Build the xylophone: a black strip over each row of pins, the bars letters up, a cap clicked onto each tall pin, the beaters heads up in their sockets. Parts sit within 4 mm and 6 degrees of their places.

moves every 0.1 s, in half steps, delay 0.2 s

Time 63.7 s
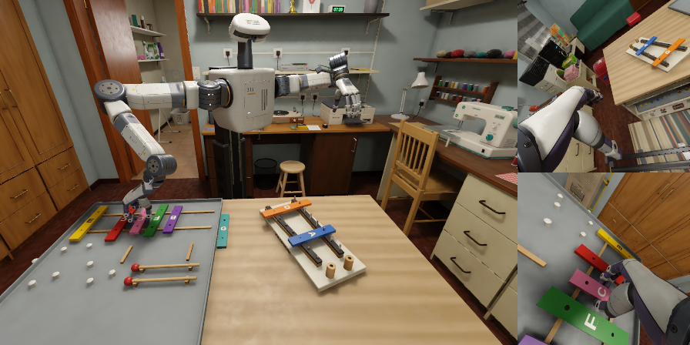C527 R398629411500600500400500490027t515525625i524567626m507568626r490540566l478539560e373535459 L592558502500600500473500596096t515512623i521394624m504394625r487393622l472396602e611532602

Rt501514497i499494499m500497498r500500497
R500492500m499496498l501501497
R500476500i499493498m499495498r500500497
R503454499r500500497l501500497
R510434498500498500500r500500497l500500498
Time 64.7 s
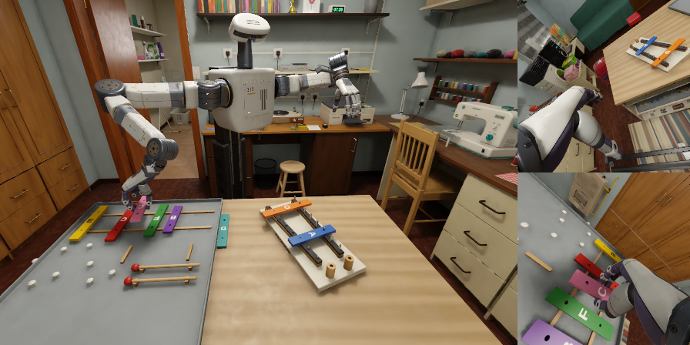C527 R404614409500600500401500484025t514526624i523567625m506567625r490540560l479540554e371535464 L592558502500600500473500596096t515512623i521394624m504394625r487393622l472396602e611531602

R617484465500458500500
R616492467500458500500
R616498467501458498500r499501499l500501499
R616500467501460498500
R616500467501460498500
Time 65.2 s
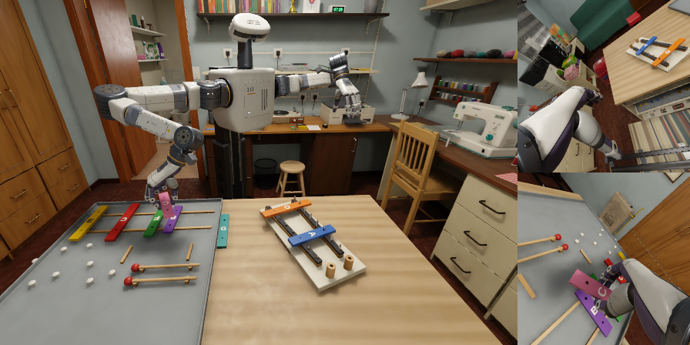C527 R430607401499600500412500453025t514526624i523567625m506567625r491541557l478541552e381537447 L592558502500600500473500596096t515512623i521394624m504394625r487393622l472396602e611531602

R616500467498458499500r500502500
R617500465498458499500
R617500465500458500500e574510442
R616500467500460500500e573506449
R616498467498458499500e575502454
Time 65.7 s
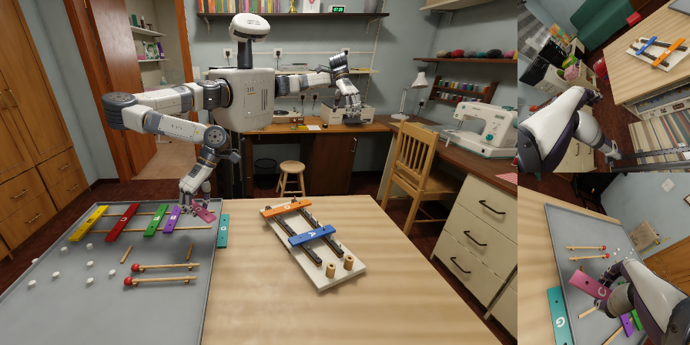C527 R459607393500600500434500425025t514526624i523567625m506567625r490543556l478541551e397541430 L592558502500600500473500596096t515512623i521394624m504394625r487393622l472396602e611531602

R616500467499458497500
R616500467501458498500
R616500467501460498500
R614500466500460500500
R617498465498458499500e578500475
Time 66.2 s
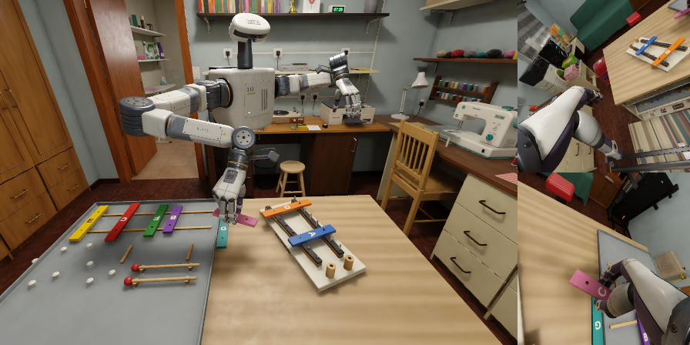C527 R490607384500600501467501406025t514526624i523567625m506567625r490543556l478541551e419543417 L592558502500600500473500596096t515512623i521394624m504394625r487393622l472396602e611531602

R616498467498458499500e574498480
R616498467499458497500e577496483
R616502467501458498500
R617504465501458498500
R614508466498460499500
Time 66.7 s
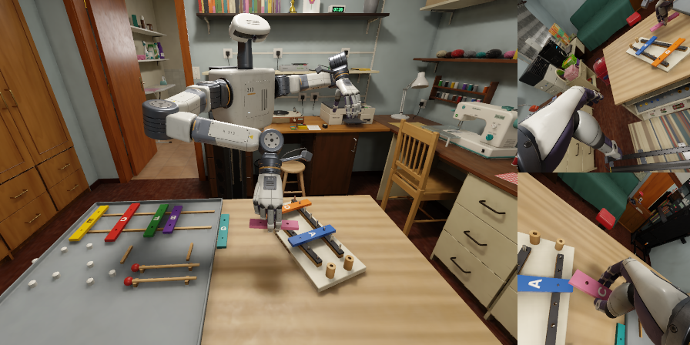C527 R519607375500600501502501400025t514526624i523567625m506567625r490543556l478541551e439543412 L592558502500600500473500596096t515512623i521394624m504394625r487393622l472396602e611531602

R609512468498462499500
R598518471498464499500
R580526476501470498500
R555532482501480498500e552514507
R529534490
